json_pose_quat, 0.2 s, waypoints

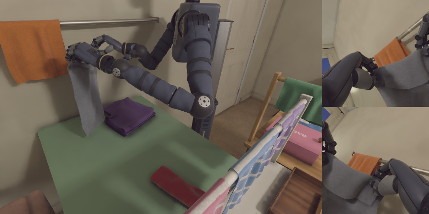R 528 133 1240, 89 10 -45, 46 -8 89, 0, tips 20 45 122, 23 61 127, 3 56 126, -13 51 122, -28 52 109. L 554 284 1242, 81 -38 -46, -45 10 -89, 0, tips 16 -46 120, 22 -62 126, 4 -60 126, -12 -54 121, -28 -56 109. Base. Camera 237 974 1441, -4 -85 -53, -100 3 3
{"right": {"position": [0.528, 0.133, 1.240], "rotation": [0.325, 0.606, 0.597, 0.413], "gripper": 0.000, "thumb": [0.020, 0.045, 0.122], "index": [0.023, 0.061, 0.127], "middle": [0.003, 0.056, 0.126], "ring": [-0.013, 0.051, 0.122], "little": [-0.028, 0.052, 0.109]}, "left": {"position": [0.554, 0.284, 1.242], "rotation": [0.257, -0.494, 0.695, -0.454], "gripper": 0.000, "thumb": [0.016, -0.046, 0.120], "index": [0.022, -0.062, 0.126], "middle": [0.004, -0.060, 0.126], "ring": [-0.012, -0.054, 0.121], "little": [-0.028, -0.056, 0.109]}, "base": [0.000, 0.000, 0.000]}

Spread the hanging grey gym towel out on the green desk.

{"right": {"position": [0.528, 0.134, 1.251], "thumb": [0.019, 0.064, 0.112], "index": [0.020, 0.041, 0.119], "middle": [0.004, 0.048, 0.122], "little": [-0.028, 0.053, 0.109]}, "left": {"position": [0.554, 0.284, 1.254], "thumb": [0.019, -0.062, 0.113], "index": [0.020, -0.045, 0.119], "middle": [0.004, -0.052, 0.122], "ring": [-0.012, -0.055, 0.121]}}
